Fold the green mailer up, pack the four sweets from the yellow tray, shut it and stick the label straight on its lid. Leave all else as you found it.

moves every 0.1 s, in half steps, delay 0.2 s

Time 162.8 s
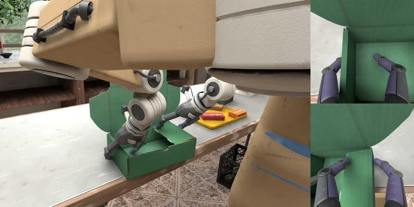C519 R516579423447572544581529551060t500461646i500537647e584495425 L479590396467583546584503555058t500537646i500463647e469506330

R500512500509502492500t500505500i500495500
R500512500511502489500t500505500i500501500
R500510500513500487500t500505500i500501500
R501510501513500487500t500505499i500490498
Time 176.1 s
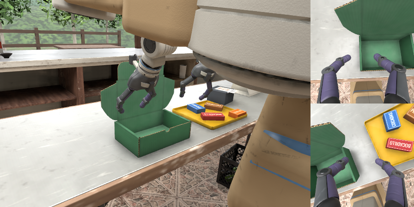C519 R541561459476590536597518517067t500457646i500541647e607479435 L486557408469585543578497562058t500537646i500463647e477484337

R569510559480564511500
R572510556480562511500
R573510552482562513500
R572508547483560514500
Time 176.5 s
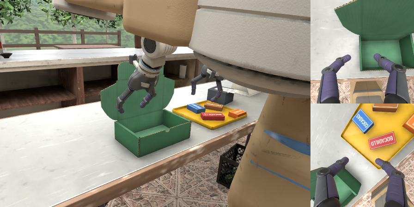C519 R554563470483593532594525476068t500457646i500541647e616483438 L486557408469585543578497562058t500537646i500463647e477484337

R559506534487550510500
R542502523491534506500
R520500509497518503500
R507498501499506501500
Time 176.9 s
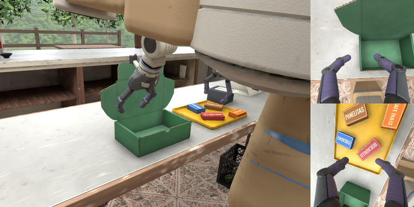C519 R569566480487596526572527437068t500457646i500541647e624486439 L486557408469585543578497562058t500537646i500463647e477484337

hold
hold
hold
hold
hold
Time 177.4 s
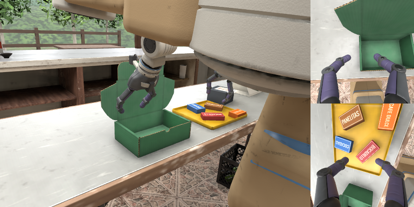C519 R571566482488596525567527431068t500457646i500541647e626487439 L486557408469585543578497562058t500537646i500463647e477484337

R499496496
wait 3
B501499505
B503496518
L500498497 B507492536
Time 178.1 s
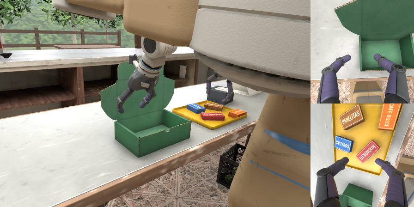C519 R571566482488596525567527431068t500457646i500541647e625487439 L486557408469585543578497562058t500537646i500463647e477484337

B510488552
B511486559
B511487559
B510488554
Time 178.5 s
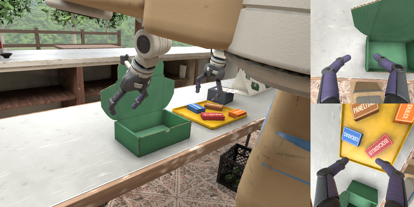C519 R556566484485596524573527438068t500457646i500541647e614487447 L479557403465585540572497570058t500537646i500463647e476484332

B507491540
B504495521
hold
hold
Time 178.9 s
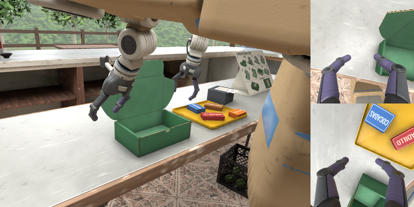C519 R534566486482596522581527448068t500457646i500541647e596486458 L469557395460585535561497579058t500537646i500463647e476484323

hold
hold
R517500511496516501500
R537504529490532504500
